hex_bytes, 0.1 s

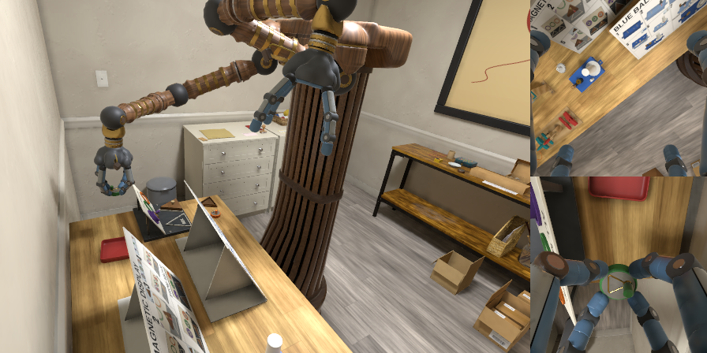R -528 587 1005, -8 100 -4, -96 -7 27, 41, tips 0 -31 178, 30 0 177, 0 30 178, -31 -1 178. L 87 191 663, -18 98 -11, -55 -1 84, 195, tips 0 110 179, 110 0 179, 0 -110 179, -110 0 179. Base. Camera 772, 4 43 90, 100 -10 0

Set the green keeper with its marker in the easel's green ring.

7AC78C76B78288E7EADD48008008008008008008008008008008008007FF7FA802800800800000800800800800800800800800800800800800800800800
